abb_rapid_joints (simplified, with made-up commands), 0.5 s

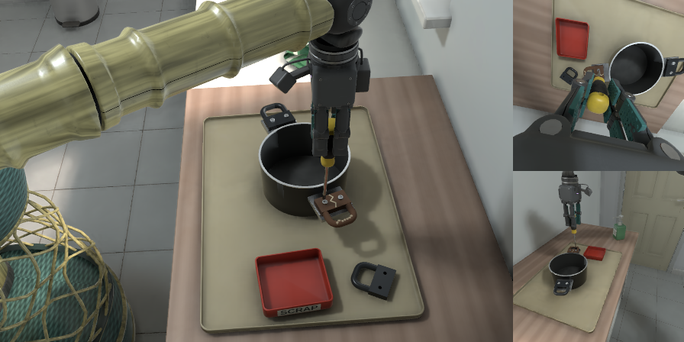R joints 130 20 58 76 129 86 36, 835 -63 240, 1 0 -100, -14 99 0, 27. Torso joints 435. Camera 845 -688 836, -13 67 -73, 99 14 -5
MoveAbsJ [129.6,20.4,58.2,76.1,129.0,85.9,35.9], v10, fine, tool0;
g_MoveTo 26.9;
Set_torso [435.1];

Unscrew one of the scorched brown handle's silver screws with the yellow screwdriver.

MoveAbsJ [135.4,16.3,47.1,76.1,138.4,80.8,94.3], v100, fine, tool0;
g_MoveTo 17.5;
